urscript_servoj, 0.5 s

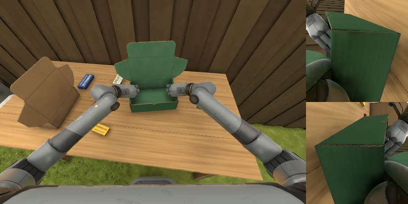R joints 16 43 -32 109 57 -38 -76, 615 -123 100, 76 6 -65, -8 100 0, 4, tips 16 35 123, 24 55 124, 6 55 124, -13 56 121. L joints 13 39 -33 111 41 -39 -63, 607 119 101, 76 3 -65, -3 100 0, 4, tips 16 -35 124, 24 -56 125, 6 -55 124, -13 -55 121. Torso joints 679. Base. Head -1 53. Camera 126 0 644, 60 -1 -80, -1 -100 0
servoj([0.2845, 0.7502, -0.5624, 1.9011, 0.9887, -0.6633, -1.3298]) # right
rq_move(245) # right
set_thumb([0.016, 0.035, 0.123]) # right
set_index([0.024, 0.055, 0.124]) # right
set_middle([0.006, 0.055, 0.124]) # right
set_ring([-0.013, 0.056, 0.121]) # right
servoj([0.2312, 0.6889, -0.5725, 1.9443, 0.7095, -0.6794, -1.0995]) # left
rq_move(245) # left
set_thumb([0.016, -0.035, 0.124]) # left
set_index([0.024, -0.056, 0.125]) # left
set_middle([0.006, -0.055, 0.124]) # left
set_ring([-0.013, -0.055, 0.121]) # left
set_torso([0.679])
set_base([0.000, 0.000, 0.0000])
set_head([-0.0104, 0.9311])

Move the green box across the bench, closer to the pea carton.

servoj([0.2809, 0.7500, -0.5610, 1.9063, 0.9839, -0.6627, -1.3258]) # right
rq_move(255) # right
set_thumb([0.020, 0.059, 0.113]) # right
set_index([0.023, 0.042, 0.119]) # right
set_middle([0.006, 0.045, 0.119]) # right
set_ring([-0.013, 0.054, 0.121]) # right
servoj([0.2226, 0.6914, -0.5683, 1.9513, 0.7068, -0.6759, -1.0970]) # left
rq_move(255) # left
set_thumb([0.021, -0.061, 0.113]) # left
set_index([0.023, -0.045, 0.120]) # left
set_middle([0.006, -0.046, 0.120]) # left
set_ring([-0.013, -0.049, 0.118]) # left
set_base([0.042, -0.004, -0.2159])
